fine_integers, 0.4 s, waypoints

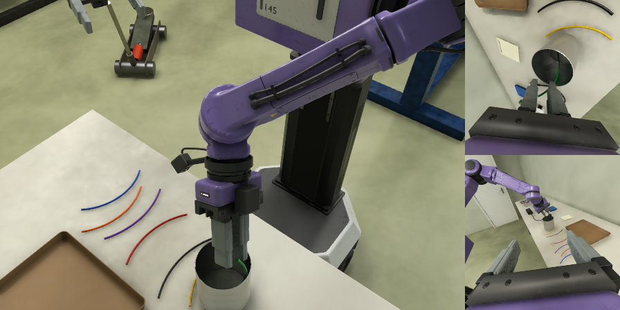R 440 -204 299, 34 91 -26, 94 -35 0, 94. L 622 226 141, 41 36 -83, -91 16 -38, 22. Camera 892 449 742, -53 -43 -74, -63 78 0
43954,-20364,29881,-16872,-11694,-12954,9400,62182,22621,14057,-17353,18802,-187,2221

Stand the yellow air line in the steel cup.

43908,-20354,29911,-16871,-11698,-12959,9400,58887,21020,20261,-21315,16707,-2111,2221
